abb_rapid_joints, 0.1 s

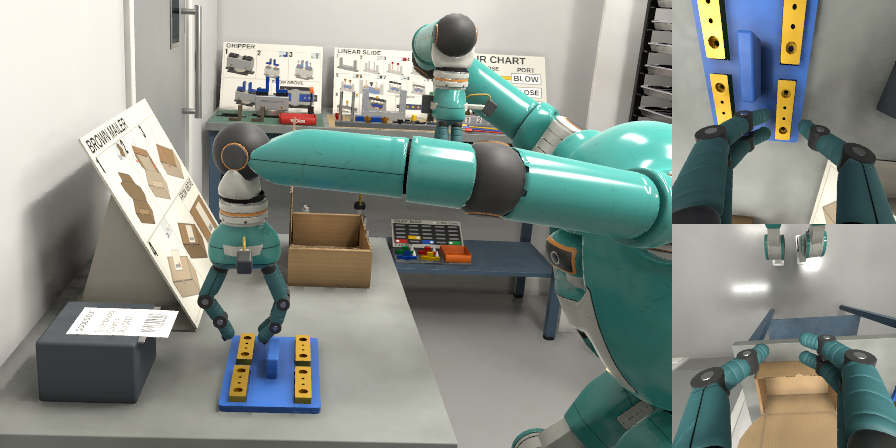R joints 145 61 -71 116 125 -97 1, 366 -69 173, 0 0 -100, 0 100 0, 33, tips 0 -25 145, 12 25 146, -12 25 146. L joints 127 55 -95 39 -70 93 13, 680 320 37, -4 0 -100, 100 3 -4, 30, tips 0 24 145, 12 -23 147, -12 -22 146. Torso joints 337. Base. Camera 621 1230 451, -5 -96 -28, -100 4 5
T_ROB_R: MoveAbsJ [145.0,60.8,-71.4,115.9,124.8,-97.2,1.1], vmax, fine, tool0;
T_ROB_R: g_MoveTo 32.9;
T_ROB_R: Set_thumb [0.0,-25.4,145.1];
T_ROB_R: Set_index [11.5,24.6,146.2];
T_ROB_R: Set_middle [-11.5,24.6,146.2];
T_ROB_L: MoveAbsJ [126.7,54.6,-95.4,39.3,-70.4,93.4,12.6], vmax, fine, tool0;
T_ROB_L: g_MoveTo 29.5;
T_ROB_L: Set_thumb [0.0,24.2,145.2];
T_ROB_L: Set_index [11.5,-22.6,146.8];
T_ROB_L: Set_middle [-11.5,-22.3,146.3];
Set_torso [336.8];
Set_base [0.0,0.0,0.0];

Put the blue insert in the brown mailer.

T_ROB_R: g_MoveTo 33.5;
T_ROB_R: Set_thumb [0.0,-25.8,145.0];
T_ROB_R: Set_index [11.5,25.0,146.3];
T_ROB_R: Set_middle [-11.5,25.0,146.3];
T_ROB_L: MoveAbsJ [127.1,55.0,-95.4,39.5,-70.4,93.9,12.4], vmax, fine, tool0;
T_ROB_L: g_MoveTo 29.8;
T_ROB_L: Set_thumb [0.0,25.0,145.5];
T_ROB_L: Set_index [11.5,-22.2,146.5];
T_ROB_L: Set_middle [-11.5,-22.7,146.1];
Set_base [0.1,-0.1,0.0];
